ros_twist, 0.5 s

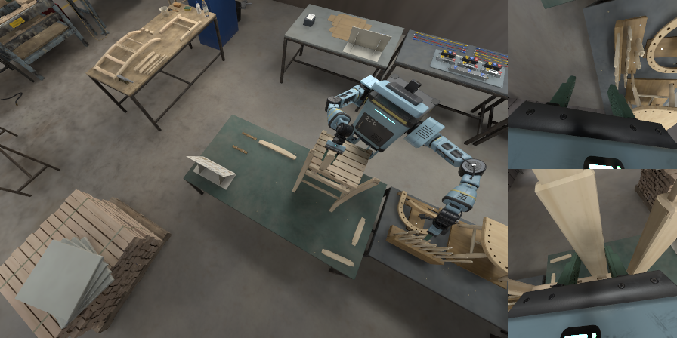R 681 -1 1306, 75 29 -59, 36 -93 0, 45. L 451 716 1096, 16 38 -91, -99 5 -15, 60. Base. Camera 1326 167 2402, -21 -35 -91, -79 61 -5

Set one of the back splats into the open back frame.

right_twist: {linear: {x: -0.001, y: 0.001, z: -0.022}, angular: {x: -0.02, y: 0.01, z: 0.00}}
right_gripper: {position: 0.035}
left_twist: {linear: {x: 0.000, y: 0.000, z: 0.000}, angular: {x: 0.00, y: 0.00, z: 0.00}}
left_gripper: {position: 0.060}
cmd_vel: {linear: {x: 0.000, y: 0.000}, angular: {z: 0.000}}
